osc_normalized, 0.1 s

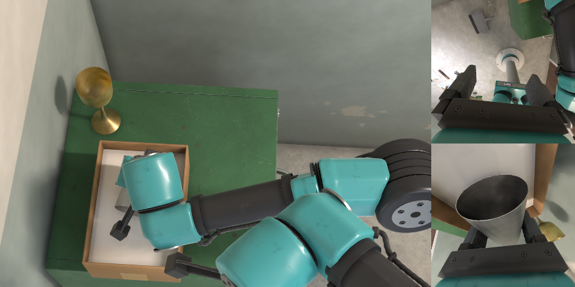R 846 78 134, 32 -25 -91, 94 24 26, 63. L 563 244 396, 0 0 -100, 0 -100 0, 94. Camera 539 415 1285, 18 -36 -92, -89 -45 1

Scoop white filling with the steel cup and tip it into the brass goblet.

[-0.011, 0.012, -0.051, -0.001, 0.014, 0.002, -0.13, 0.000, 0.000, 0.000, 0.000, 0.000, 0.000, -1.00]
